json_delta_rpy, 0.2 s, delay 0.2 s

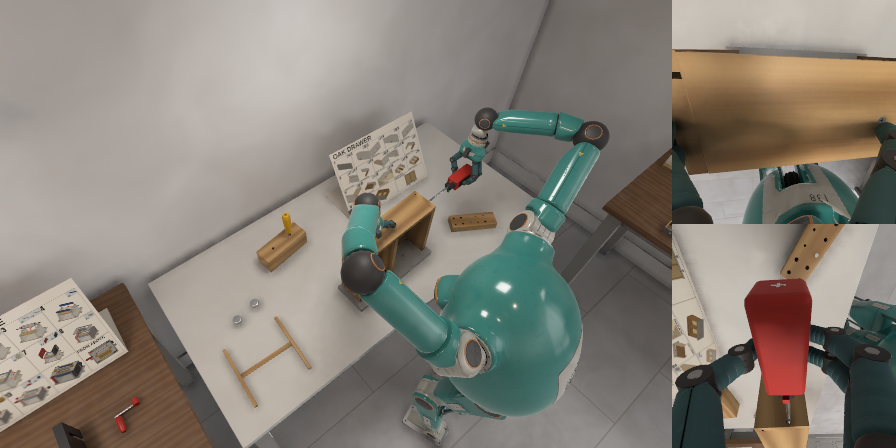R 340 -412 271, 3 21 -98, -98 20 1, 35, tips 0 -27 145, 12 25 146, -12 25 145. L 429 14 264, -3 -17 -99, -20 -97 17, 126, tips 0 92 134, 12 -91 135, -12 -91 135. Base. Camera 42 684 1403, 37 -47 -80, -79 -61 -2

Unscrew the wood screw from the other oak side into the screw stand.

{"right": {"position": {"x": 0.2, "y": -1.7, "z": -0.1}, "grip": 0.16}}
